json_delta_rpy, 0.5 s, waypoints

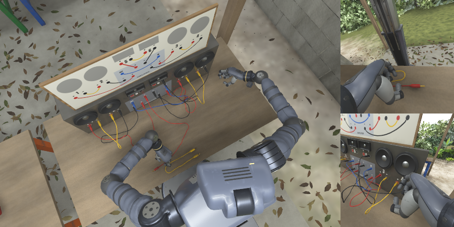R 516 -403 205, 14 58 -80, 93 21 31, 12, tips 18 28 106, 17 66 108, 6 43 74, -10 40 66, -21 39 60. L 265 127 66, -20 28 -94, 86 51 -3, 12, tips 17 -28 106, 17 -66 108, 7 -44 74, -10 -40 66, -21 -39 60. Base. Camera 171 118 1355, 25 -13 -96, -47 -88 0

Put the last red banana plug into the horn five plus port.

{"right": {"position": {"x": -0.2, "y": 0.3, "z": 0.1}, "thumb": {"thumb_x": 0.7, "thumb_y": -0.7, "thumb_z": 0.8}, "index": {"index_x": -0.2, "index_y": -0.1, "index_z": -0.1}, "middle": {"middle_x": 0.0, "middle_y": -0.1, "middle_z": 0.4}, "ring": {"ring_x": 0.0, "ring_y": 0.1, "ring_z": 0.2}, "little": {"little_x": 0.2, "little_y": 0.6, "little_z": -0.5}}, "left": {"position": {"x": -7.6, "y": 30.5, "z": -7.7}, "rotation": {"roll": 4.5, "pitch": 0.9, "yaw": -23.8}, "thumb": {"thumb_x": 0.4, "thumb_y": 0.3, "thumb_z": 0.5}, "index": {"index_x": -0.2, "index_y": 0.2, "index_z": 0.0}, "middle": {"middle_x": 0.0, "middle_y": -0.1, "middle_z": 0.2}, "ring": {"ring_x": 0.0, "ring_y": 0.0, "ring_z": -0.4}, "little": {"little_x": 0.6, "little_y": 0.2, "little_z": -0.4}}}
